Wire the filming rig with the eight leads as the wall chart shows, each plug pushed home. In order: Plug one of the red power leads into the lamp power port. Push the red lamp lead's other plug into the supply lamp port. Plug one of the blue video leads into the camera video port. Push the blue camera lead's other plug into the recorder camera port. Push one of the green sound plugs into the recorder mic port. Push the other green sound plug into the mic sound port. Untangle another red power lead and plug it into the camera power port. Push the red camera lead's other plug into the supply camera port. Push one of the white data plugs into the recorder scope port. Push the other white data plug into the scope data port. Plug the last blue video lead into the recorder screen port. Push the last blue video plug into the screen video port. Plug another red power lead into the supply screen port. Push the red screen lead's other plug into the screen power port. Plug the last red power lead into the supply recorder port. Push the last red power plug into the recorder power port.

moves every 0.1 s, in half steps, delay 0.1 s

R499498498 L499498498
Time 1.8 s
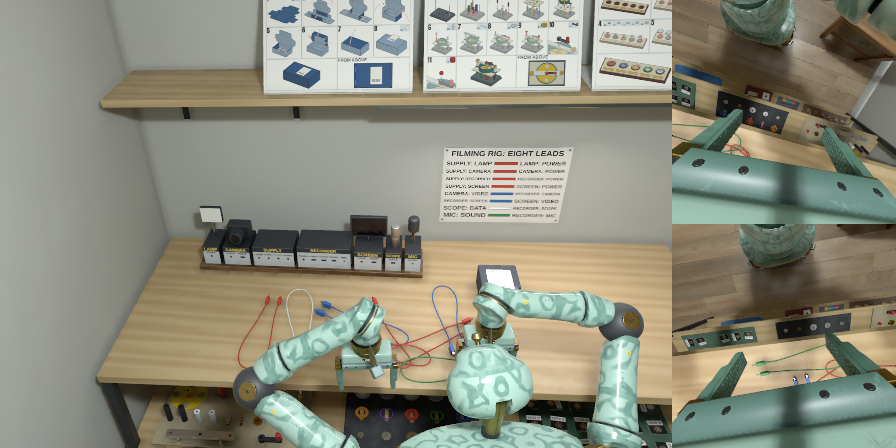C535 R576775492500600500400500498110e647734487 L504772479500600500400500498110e442749462

R501494497 L501494497
R500480496e501480488 L500482496e501478488
R502464495503500501500e501462481 L502464495503500501500e500460479
R501450493e498448476 L501450493e502446474
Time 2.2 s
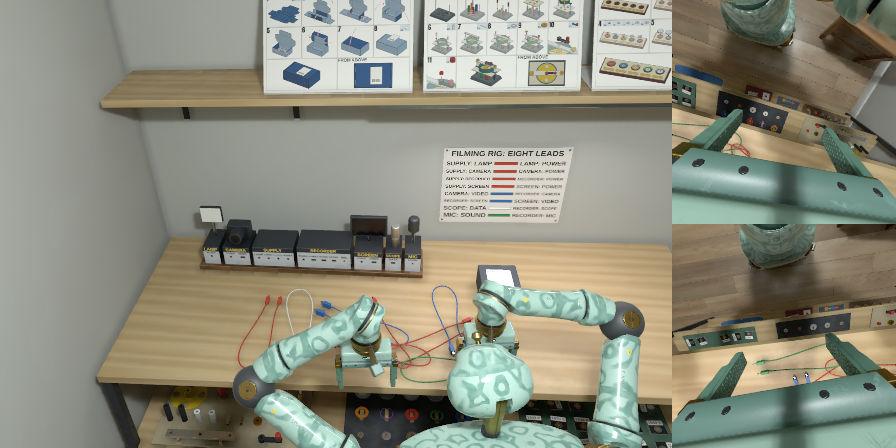C535 R576772492500600500400500498110e647733486 L504769479500600500400500498110e442748461

R502442495e497444472 L502442495e505440475
R499450498e497450477 L499450498e504448478
R500458500e496456480 L500456500e503454480
R500464500e498462483 L500464500e503460485
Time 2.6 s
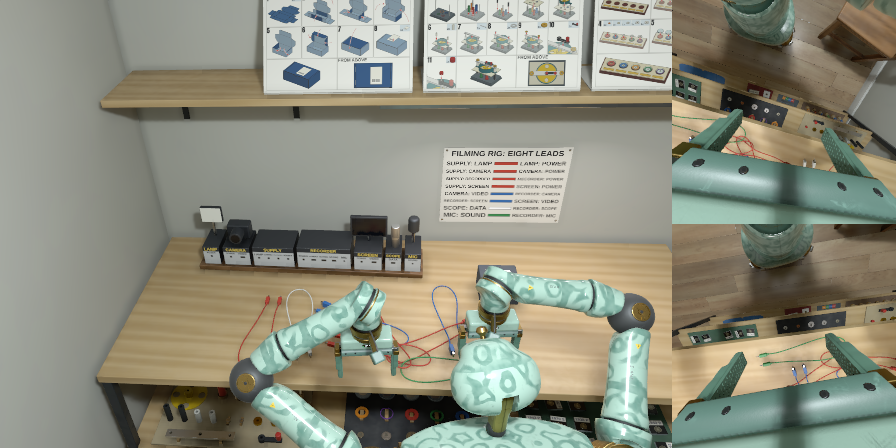C535 R576761491500600501400500498110e646721480 L504758478500600501400500498110e443736456

R502464499e498462483 L502464499e503460485
R502466499e497462486 L502466499e501462486
R500462500e496460484 L500460500e503456485
R501462502e496458484 L500462500e503456485
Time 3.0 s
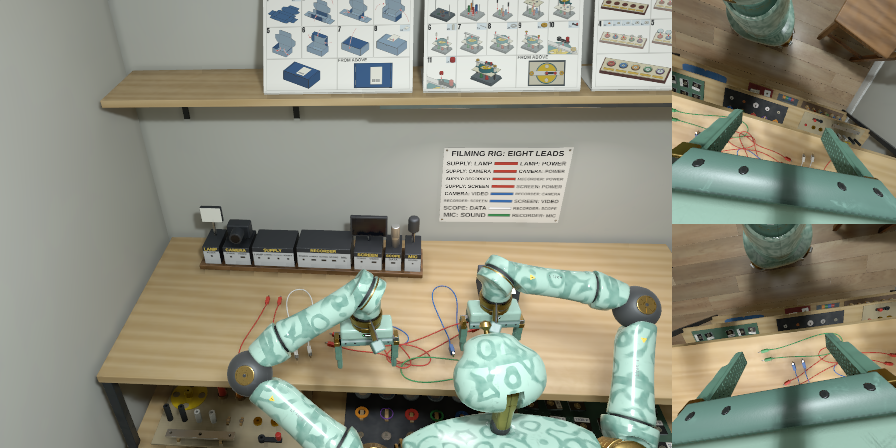C535 R576754491500600500400500498110e646713477 L504750478500600501400500498110e444727453

R501466502500500500500e497460486 L501466502500500500500e503458485
R501474502e496466488 L499474503e501462488
R499488503e497482495 L499488503e499480494
R499498503 L499498503500500500500e499494498
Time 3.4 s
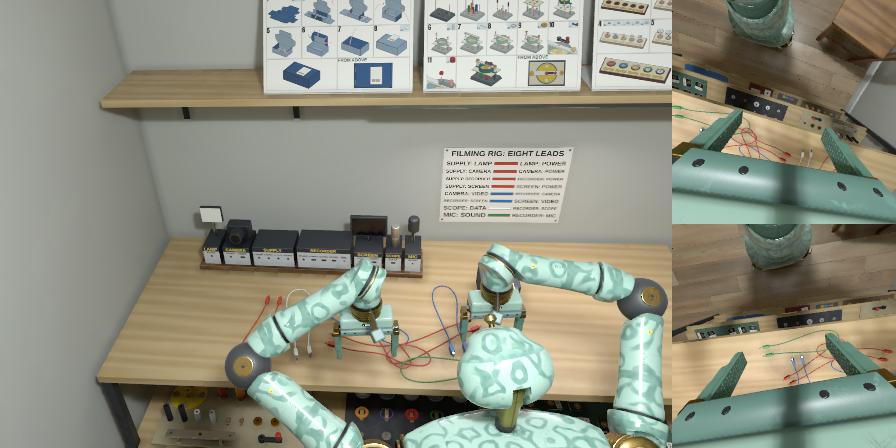C535 R576747491500600500400500498110e645705474 L504744479500600501400500498110e444718450

hold
R502498499500500500500
hold
hold
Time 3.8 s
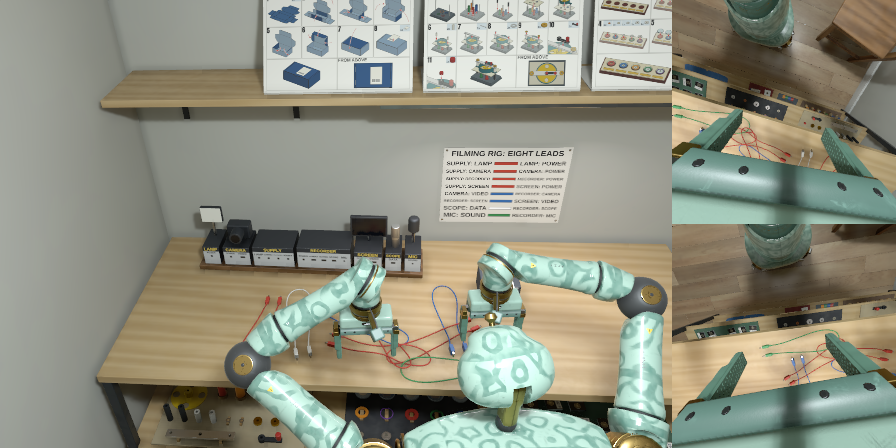C535 R576748492500600500400500498110e645705474 L504744479500600500400500498110e444717450

R499498498498500501500
R495500498497502504500
R490500494495506507500e505506502
R485500490491510514500e508508502
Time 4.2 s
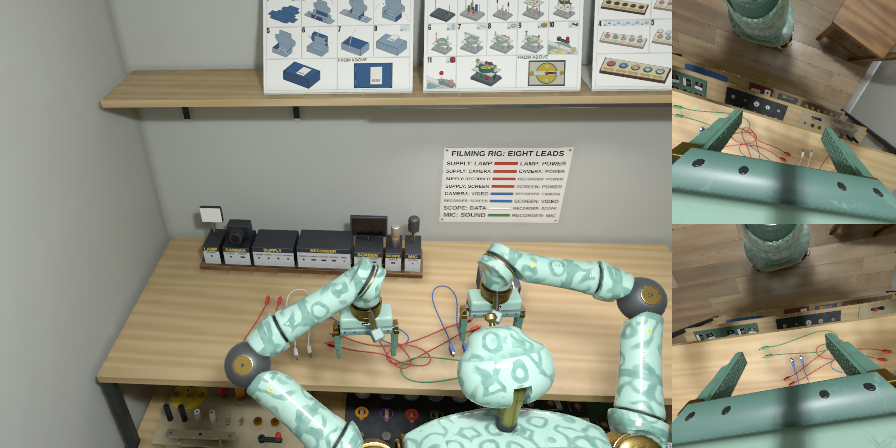C535 R575748491499600499400499499110e645705474 L504744479500600501400500498110e444717450

R481500485487512518500e515512503
R474498482483516523500e516514505
R468494479478520527500e519518506
R463488477474526532500e523522506
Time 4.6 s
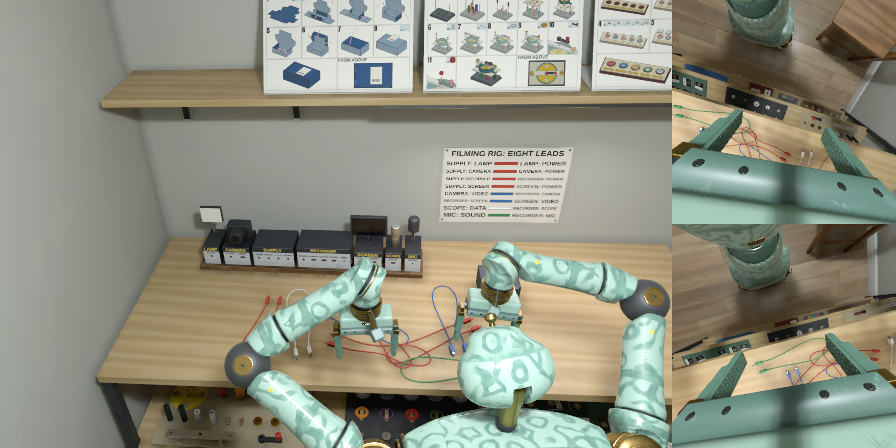C535 R570748488484598489402485510110e648707475 L504744479500600501400500498110e444717450

R459482474469530535500e528526505
R454470473462536539500e532530505
R452456474453542543500e532532505 L501498497
R452442478442546545500e536534503
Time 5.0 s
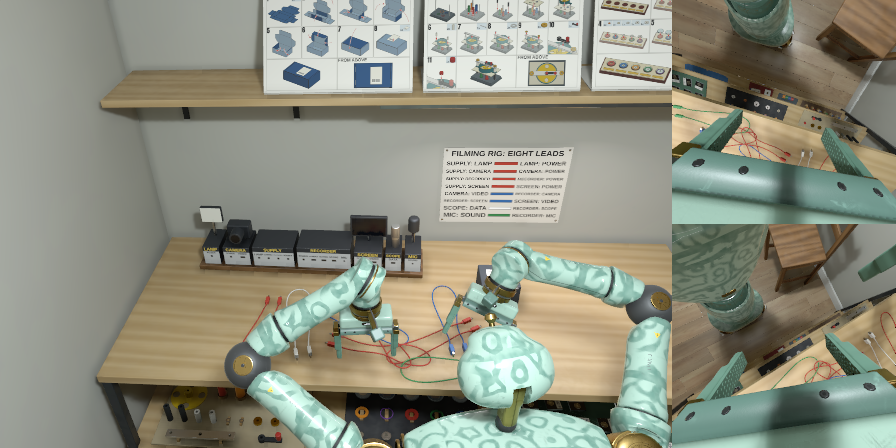C535 R561743483455585473414467539110e653712476 L504744479500600501400500498110e444717450

R455428488433550545500e536540503
R462412500424552545500e538544503
R473398517411556545500e540544499
R486386537399556545500e543542495
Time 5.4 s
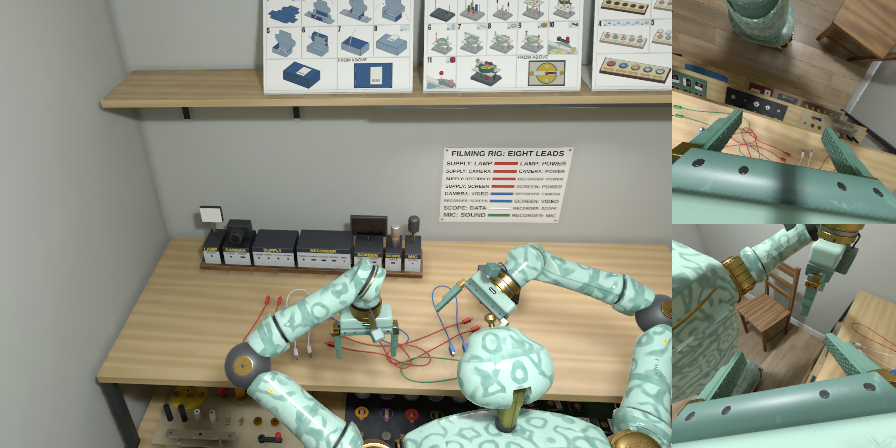C535 R552727482421549462446476581110e660720477 L504744479500600501400500498110e444718450

R504386559390554545500e543552495
R521392586381552545500e542554493
R543404611372548546500e544548485
R565424626366544547500e542550485
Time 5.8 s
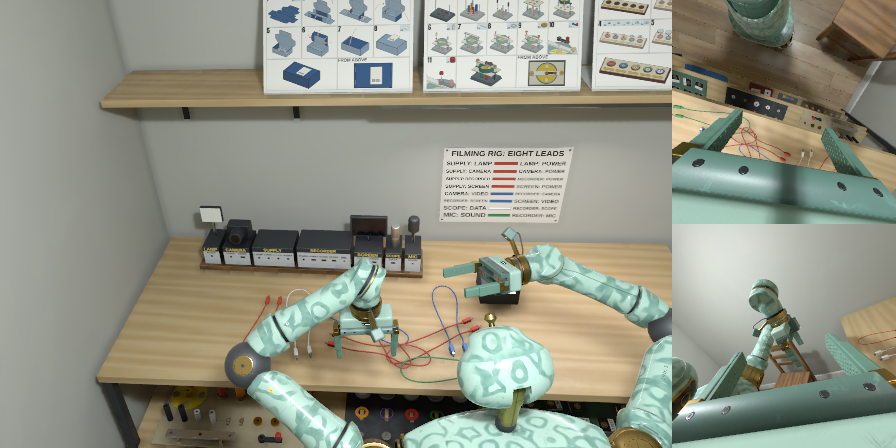C535 R554704496402495480480540589110e668728475 L504744479500600501400500498110e444718450

R585452641363540549500e541552483
R600488653359538551500
R612520649359534555500
R607542624370532554500
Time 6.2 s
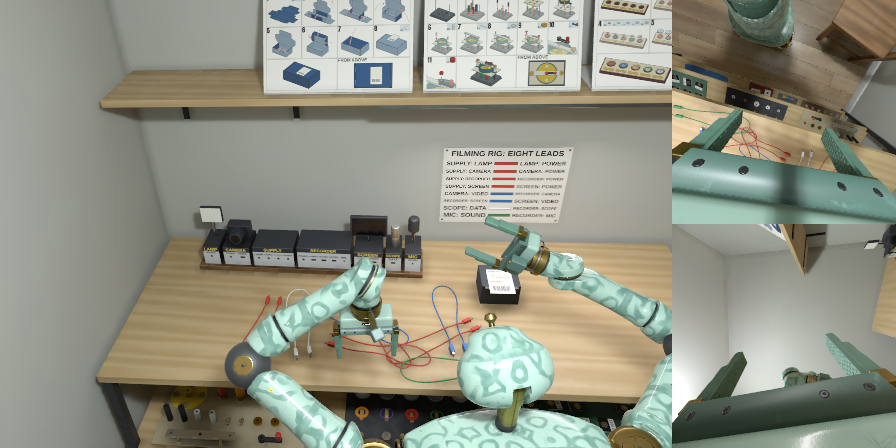C535 R572696527411467530472594520110e677737471 L504744479500600501400500498110e444718450

R589550591389532546500
R570550558406532537500
R556554533418530528500e510512490
R550560516424526523500e509508491
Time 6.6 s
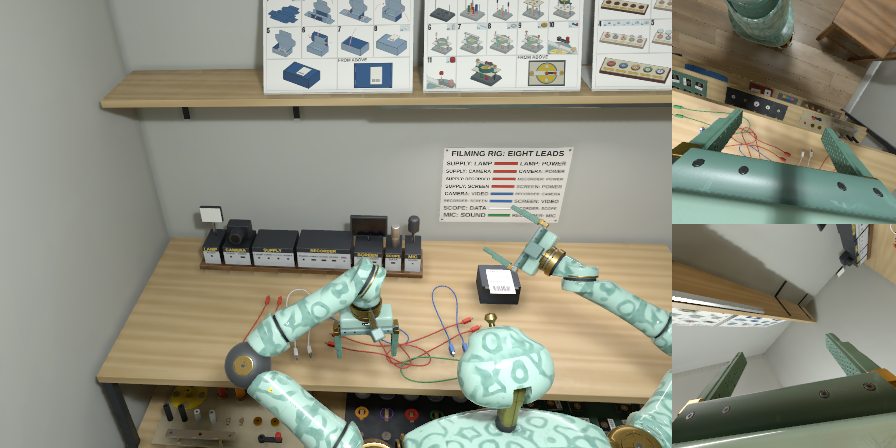C535 R589706544431482570442571461110e682743467 L504744479500600501400500498110e444718450

R547568502426524519500e509506491
R544574493430526517500e509504491
R540574481436526512500e504506495
R536574474440524507500e504506495
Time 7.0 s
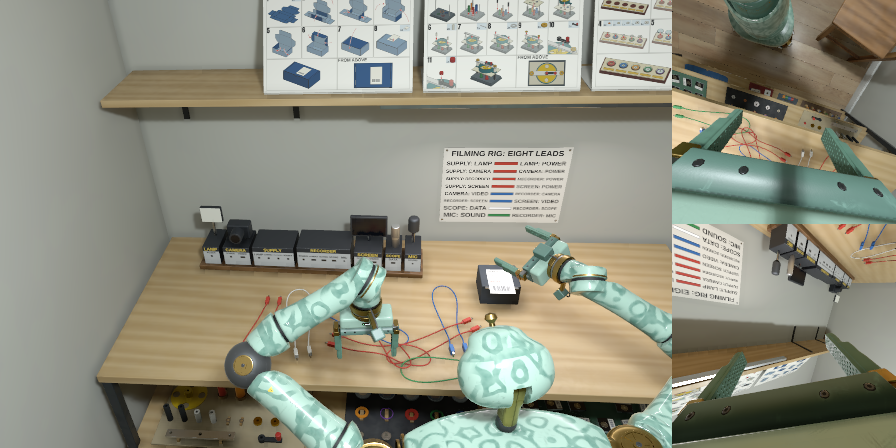C535 R599721545445514582425536444110e684745465 L504744479500600501400500498110e444717450

R536572469444524505500e506504494
R536566465450524504500e504502495
R537560462455522501500e504504495
R534552461461520498500e504502495
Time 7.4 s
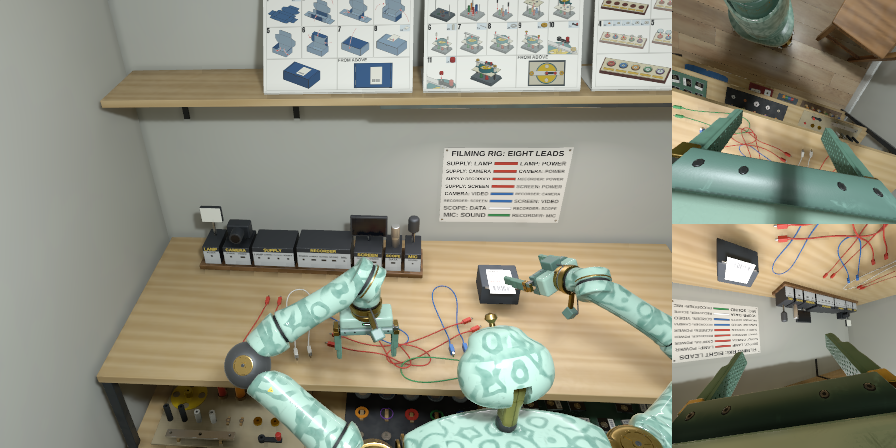C535 R607736538457544579415510448110e686746463 L504744479500600501400500498110e444717450

R530542463469518496500e500504500
R527534465472516495500e500502500
R524528469477514494500e502500499
R523522474481512494500e502500499
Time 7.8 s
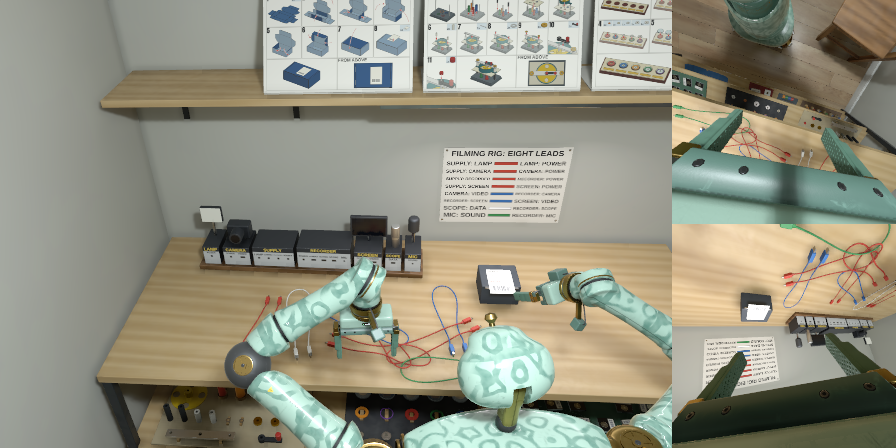C535 R613745531468562571409501458110e686748462 L504744479500600501400500498110e444717450

R518518479486510496500e502502499
R514512484489506497500e503500496
R511508487492504498500
R507502492496504497500
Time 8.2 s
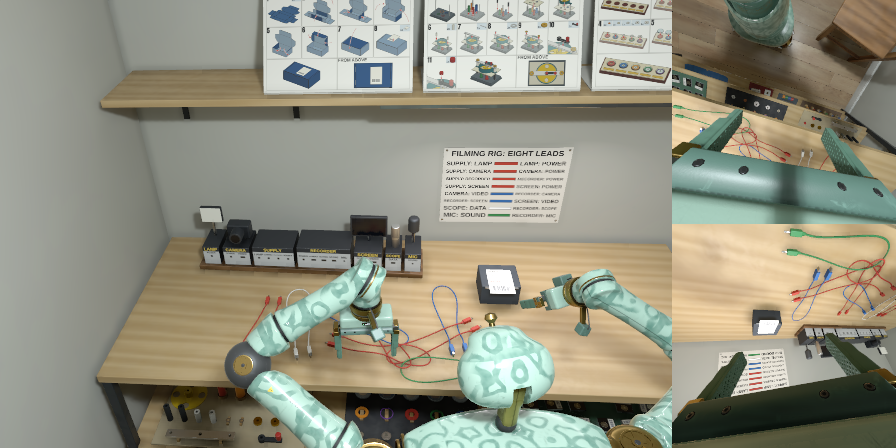C535 R617749527474570567407500464110e687748462 L504744479500600501400500498110e444717450

hold
hold
R500500500
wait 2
L502500499499500498500
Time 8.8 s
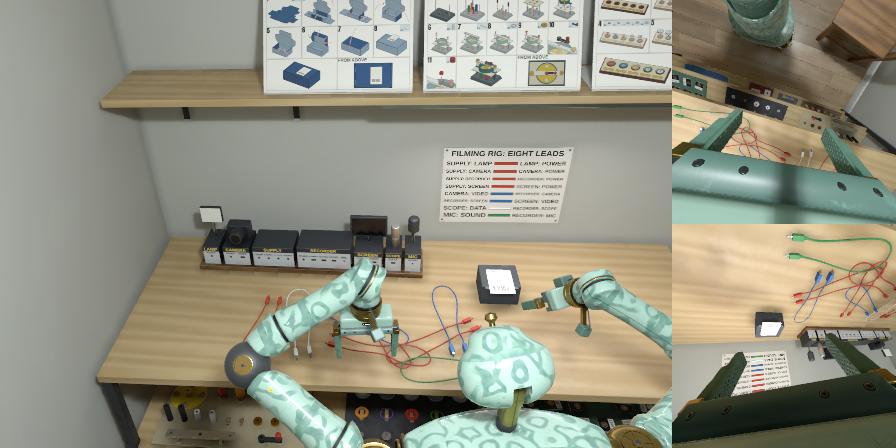C535 R617749526475571566406500465110e687747462 L504744479500600501400500498110e444717450

L504500500498498496500
L507502501499496494500
L513504502500494491500e496504497
L519506501498492488500e499502498
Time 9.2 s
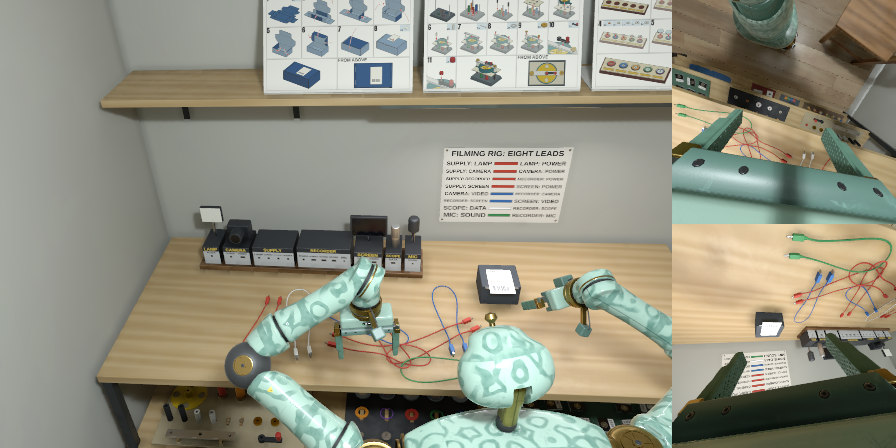C535 R617750526475571566406500465110e687747462 L505745479503600500400503496110e444718450

L524508503497490486500e495512503
L531508504496486480500e494518506
L538508503494482476500e495514503
L543504500489480472500e496516505
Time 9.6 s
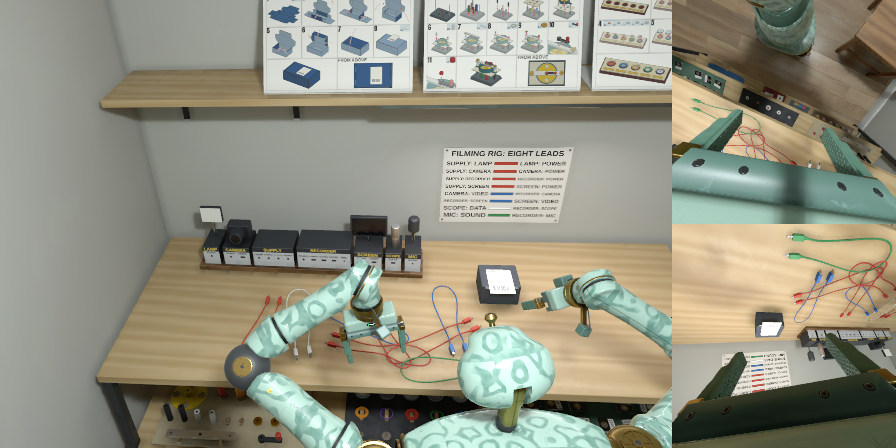C535 R617749526475571566406500465110e687747462 L511746480516599498402516487110e444720451

L551500498487476466500e492520502
L558496498482470462500e494524506
L564488497477466458500e493524504
L569478497468462453500e490528503
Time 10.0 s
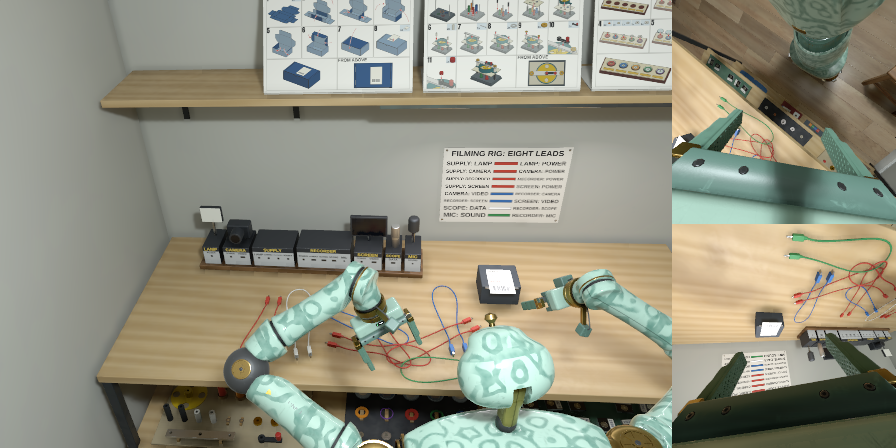C535 R617750526475571566406500465110e687747462 L522747480540591493413535466110e443724452

L572466498461456448500e489530501
L571454501451452447500e489532501
L566440505443450444500e489528497
L559428514432450441500
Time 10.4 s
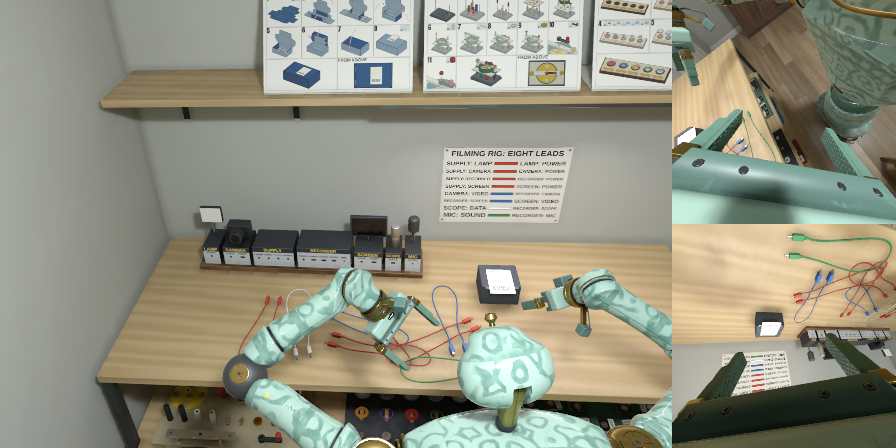C535 R617749526475571566406500465110e687747462 L537739480573567487445545429110e441729453

L550416525421448438500
L535408540410448437500
L517406557402452437500
L498408573394454434500
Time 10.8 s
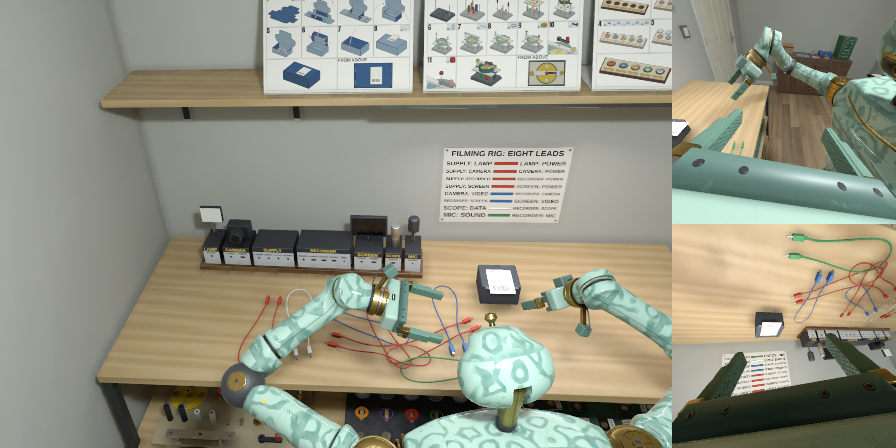C535 R617750526475571566406500465110e687747462 L546721487597522493491505401110e439735452

L478416591387456433500
L457432607383460429500
L437454620381462426500
L420478631380464424500
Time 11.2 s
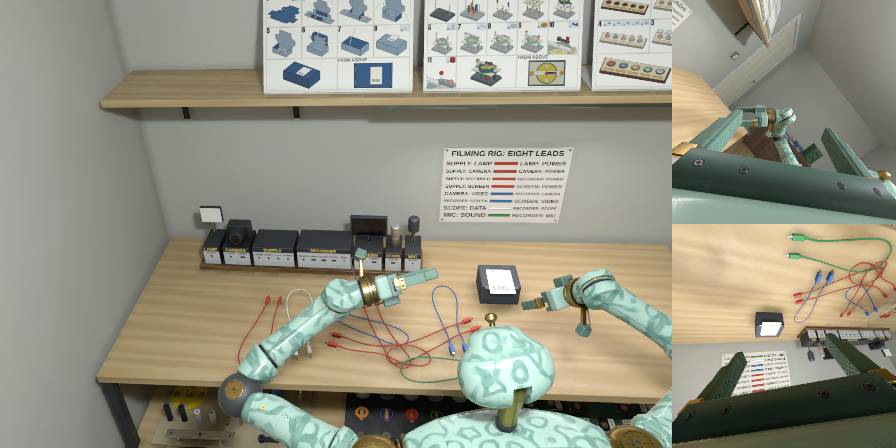C535 R617749526475571566406500465110e687747462 L541706507595479524502430429110e437741451

L406498634385464421500
L394512632398460423500
L383524629407456427500e502512504
L382532618417454433500
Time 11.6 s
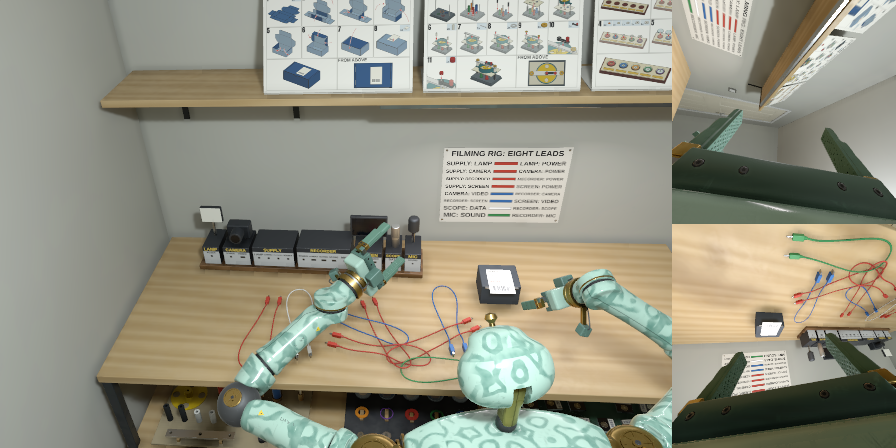C535 R617749526475571566406500465110e687747462 L520706535566470569463407495110e436747449

L384542601425454440500
L391556581429454447500
L401568560430456454500e507496512
L415574536433462459500e507498512
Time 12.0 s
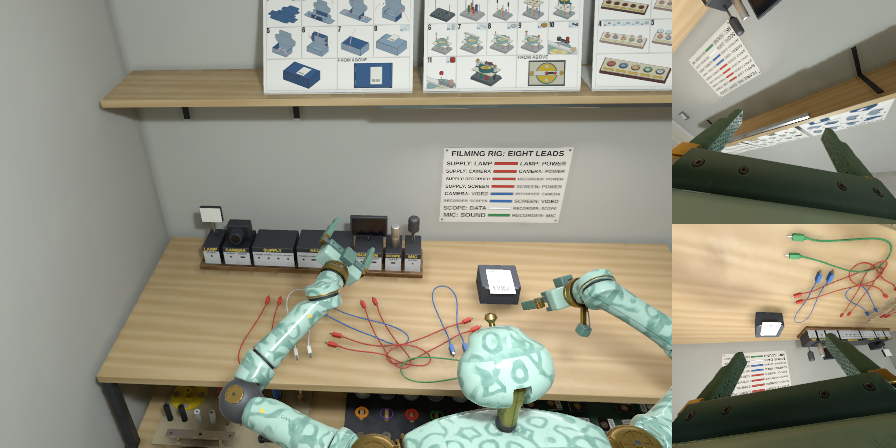C535 R617749526475571566406500465110e687747462 L497717555530495595425437520110e437746451

L429578520435466462500
L441576504439468467500
L454570491445472473500
L463566481447476476500e508494511
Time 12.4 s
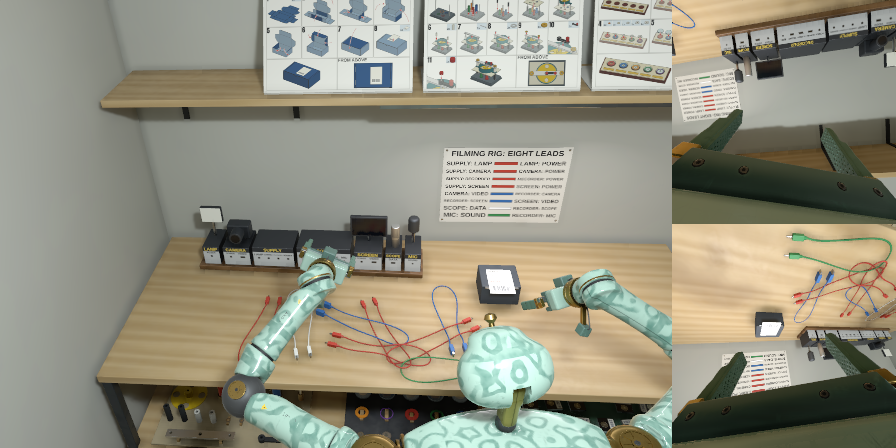C535 R617749526475571566406500465110e687748462 L482733558511534594407470521110e438745453

L472558474451480481500e508498511
L480550472457484484500e508494511
L486540469461488487500e507492510
L488532470467490488500e507492510
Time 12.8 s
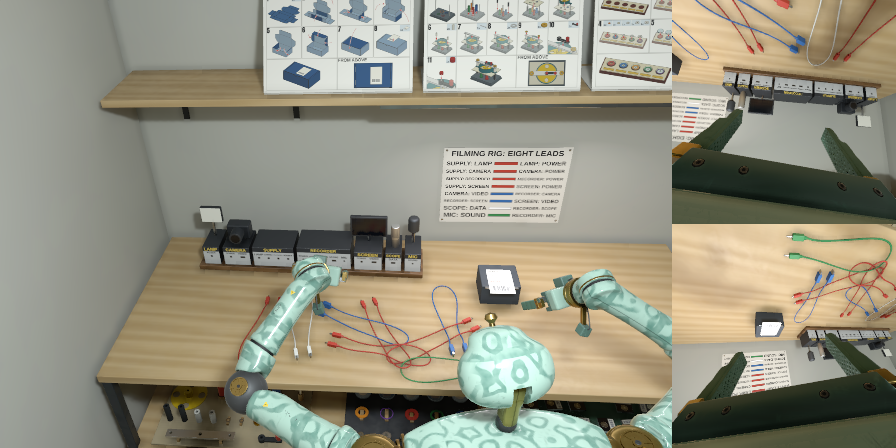C535 R617749526475571566406500465110e687747462 L477745553506562579402490515110e440744455

L492526472471492493500e503498505
L494520476477494494500e503498505
L496514480482496496500e503500505
L498506483486498496500e504494503
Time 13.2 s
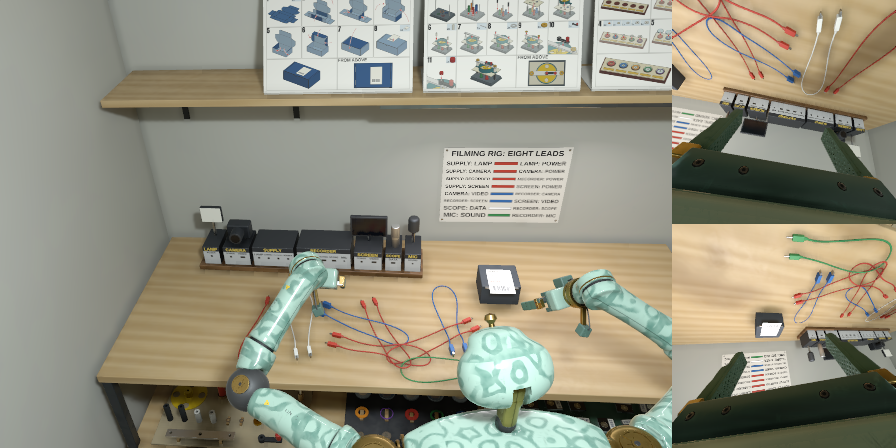C535 R617750527475571566406500465110e687748462 L475750547506575566401498511110e440743456

L498506488490498498500e504496503
hold
hold
hold
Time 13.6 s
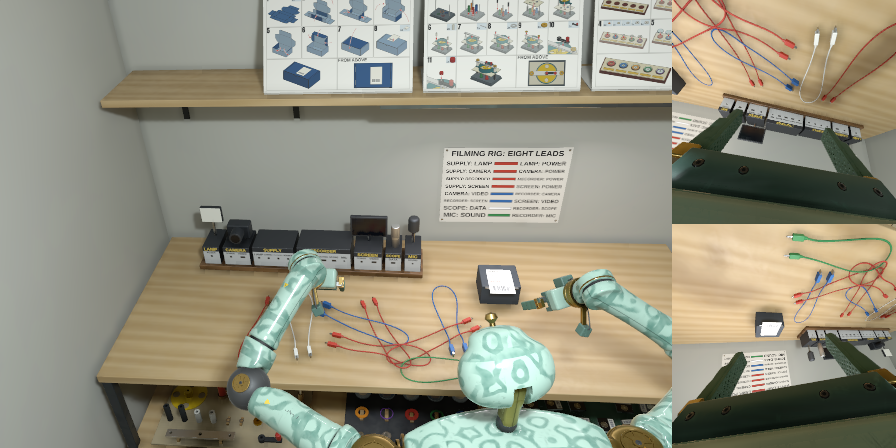C535 R617750526475571566406500465110e687747461 L475752545506579561400500510110e441742456

hold
hold
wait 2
L501498497
hold
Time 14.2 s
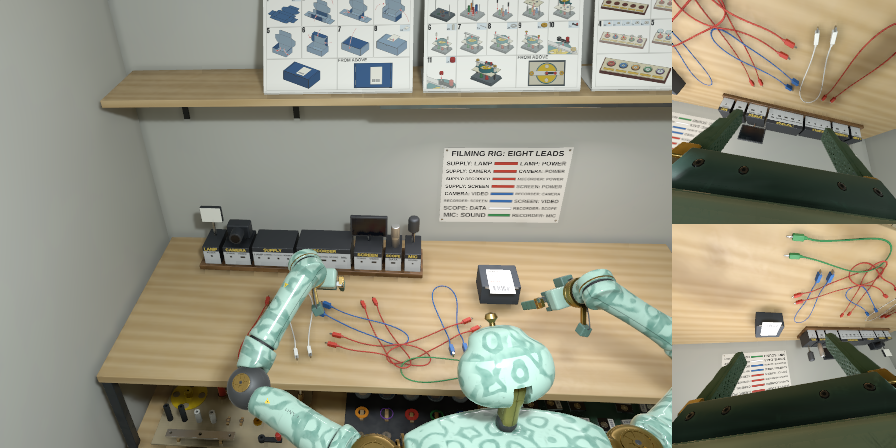C535 R617749526475571566406500465110e687747461 L475752545506579561400500510110e441742456

hold
L499498498
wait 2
B501501500
B503503500
B506505499
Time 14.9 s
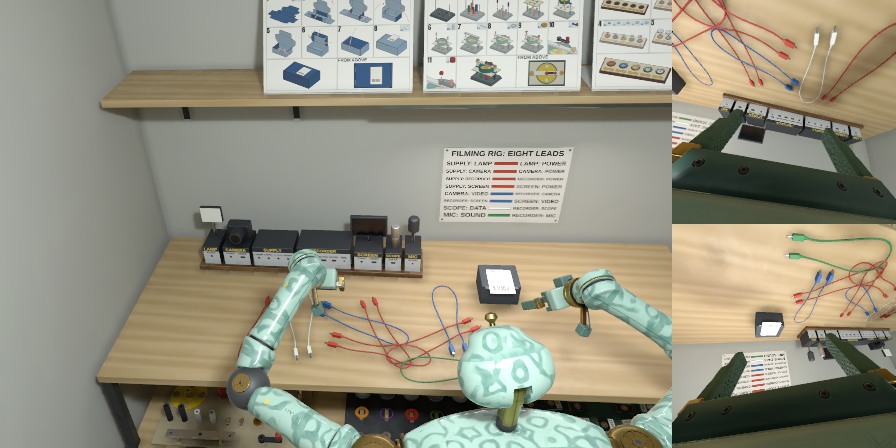C535 R617749526475571566406500465110e687747462 L475751545506579561400500510110e441742456

B508506499
B509507499
B510509499
B512510499
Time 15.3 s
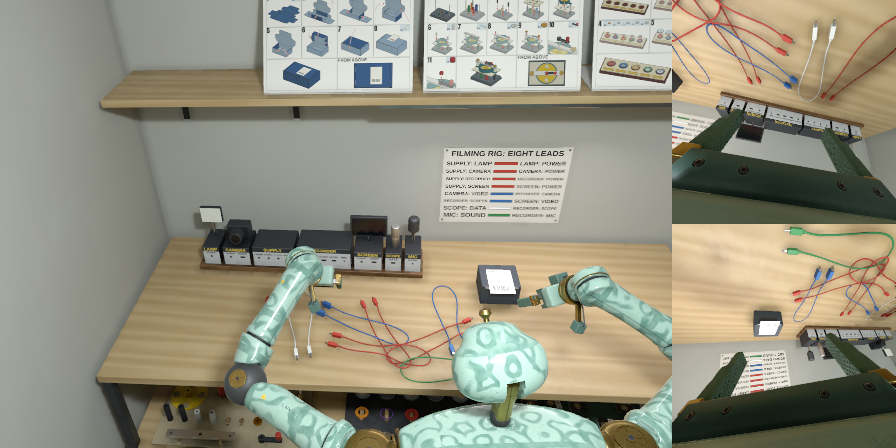C535 R615750529475571566406500465110e685747464 L472751549506579561400500510110e438742460

B514512499
B516513499
B517514499
B518515499
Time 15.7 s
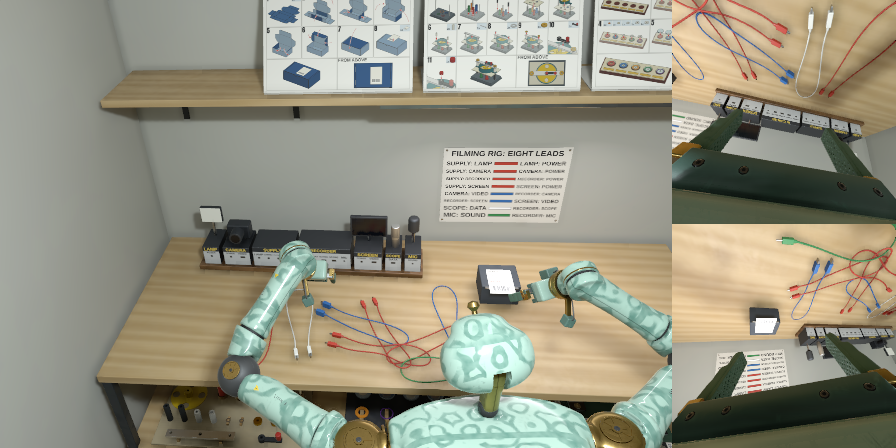C535 R611749535476571567406500465110e680747470 L468751555506579561401500510110e434742466

B520516498
B521517498
B522518498
B523519498
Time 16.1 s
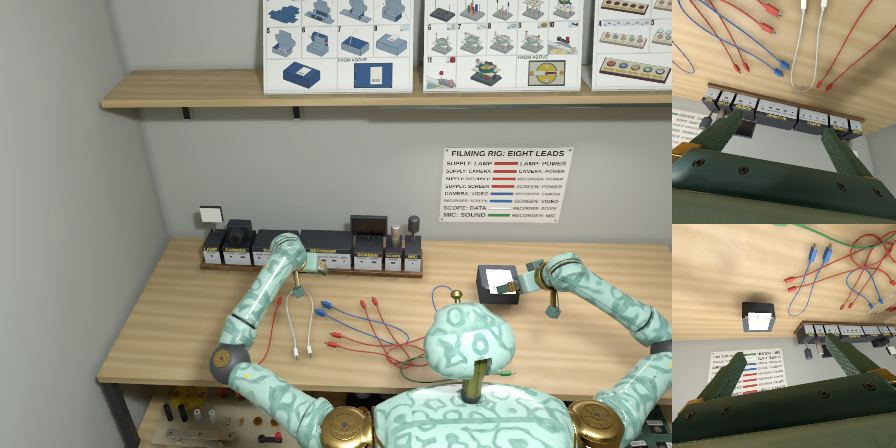C535 R605750543476571567406500466110e674747477 L462751563506579561401500511110e427742474

B523519498
B523519498
B524520498
B524520498
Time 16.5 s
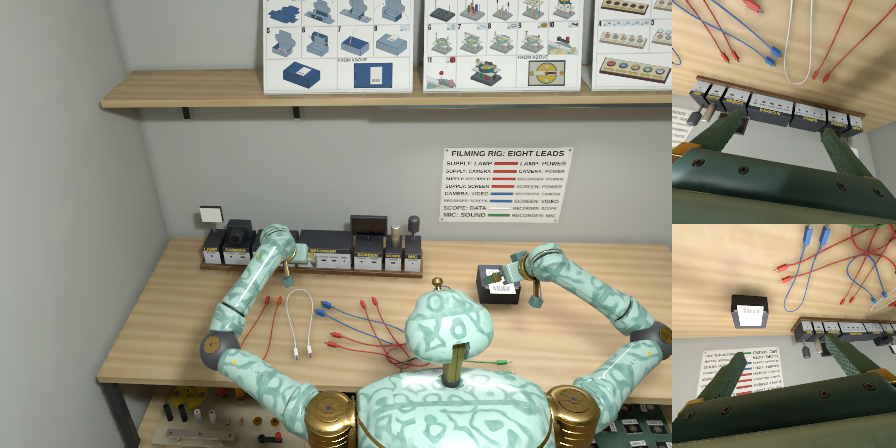C535 R597749552476571567406500466110e666747486 L455751573507579561401500511110e420742485

B524520498
B525520498
B524520498
B523519499
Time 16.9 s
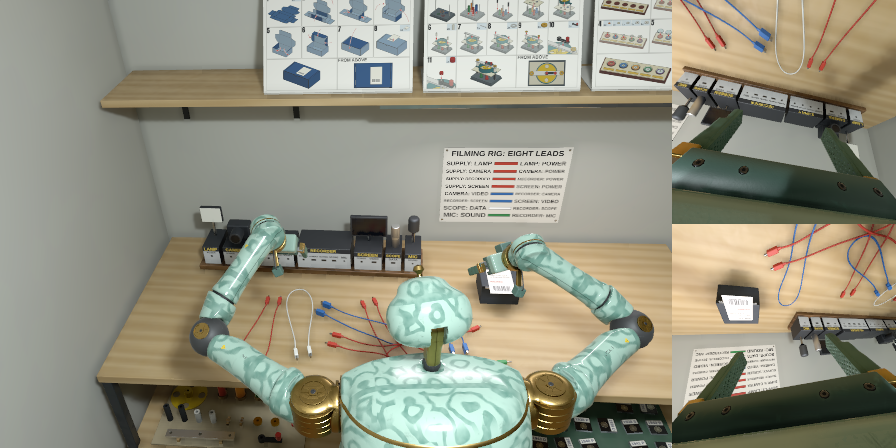C535 R590749562477571567406500467110e658747496 L448751584507579561401500512110e412742496

B523519498
B522518498
B522518498
B521517499
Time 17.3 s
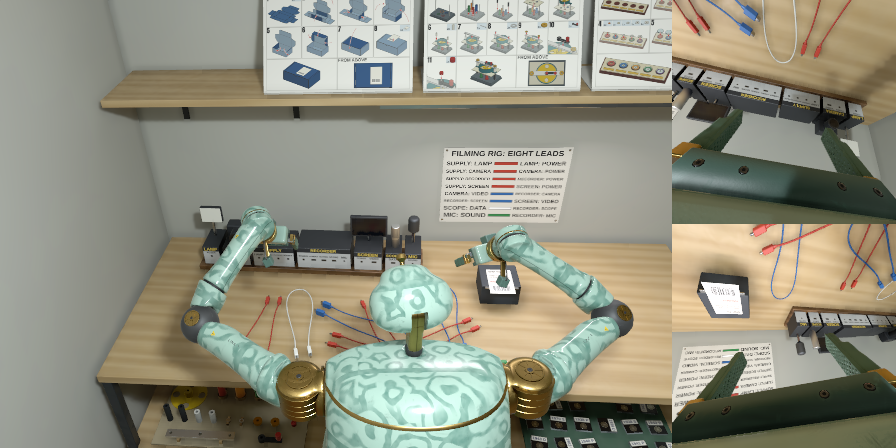C535 R583749572477571567405500468110e651747505 L441751595507579561401500512110e404742507

B519516499
B518515498
B517514498
B516513499
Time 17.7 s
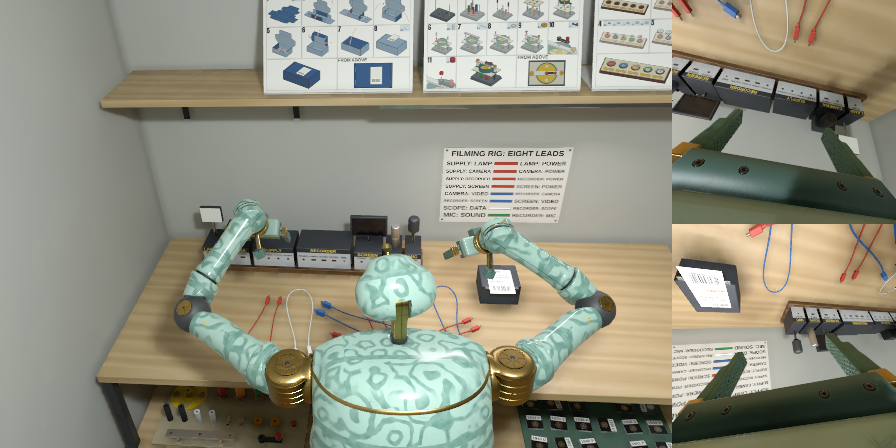C535 R576749580477571567405500468110e644747513 L434751603508579561401500513110e398742516

B514511499
B512510499
B511509499
B509507499
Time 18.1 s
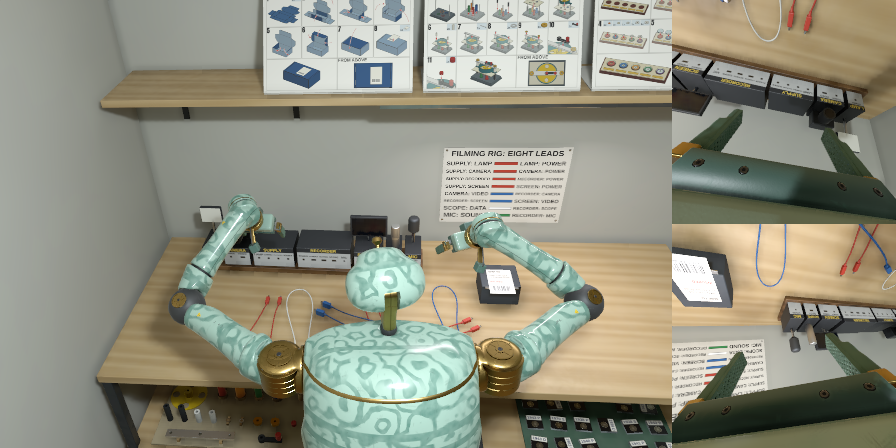C535 R572750586478571567405500468110e640747519 L430751610508579561401500513110e393742522

B507506500
B505504500
B503503500
hold
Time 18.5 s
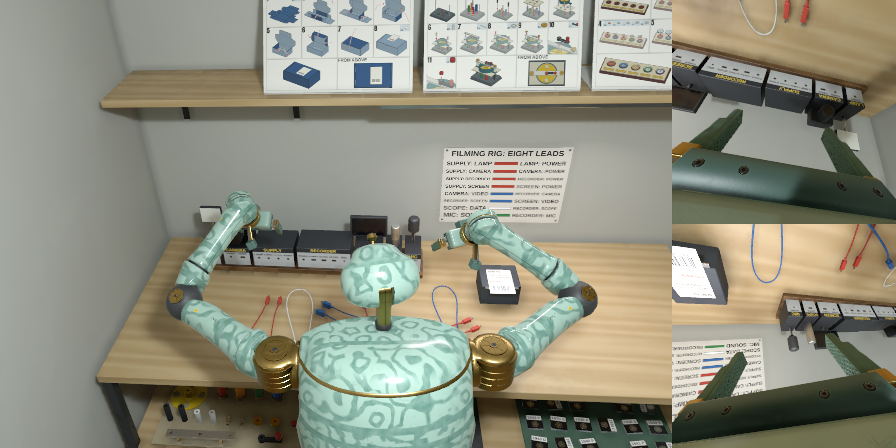C535 R570749589478571567405500468110e637747522 L428751613508579561401500513110e391742526

hold
hold
hold
hold
R499498498500500500460 L506514508498500501460
